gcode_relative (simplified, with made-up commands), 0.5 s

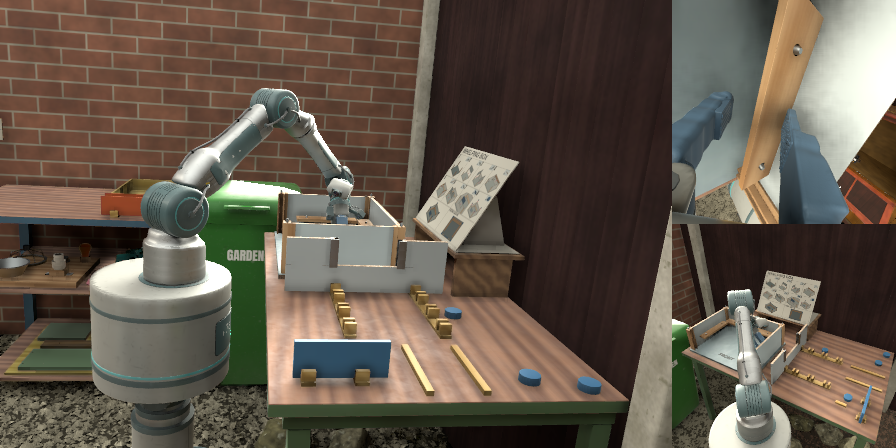R 445 324 855, 11 -68 -72, 12 -71 69, 61. Base. Camera 459 -1329 1312, -2 97 -23, 100 4 7

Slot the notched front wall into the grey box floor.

G91 G1 X-2.1 Y13.0 Z36.9 A-0.4 B-0.4 C0.0 S60.7
